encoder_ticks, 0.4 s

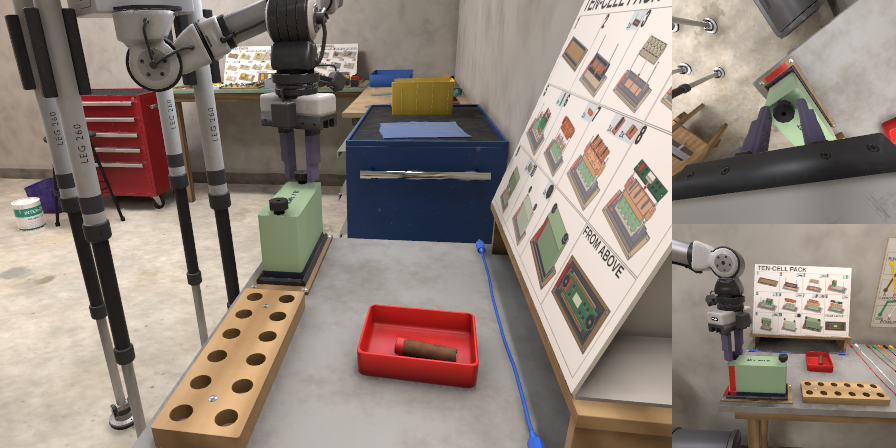R joints -65 111 93 116 72 79 -157, 675 46 127, 0 0 -100, 95 30 0, 33. Torso joints 663. Camera 1273 -373 327, -72 59 -37, 64 77 -3
1310,3309,3104,3367,2872,2944,267,33,663

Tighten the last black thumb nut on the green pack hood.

1309,3308,3105,3367,2873,2944,269,21,663
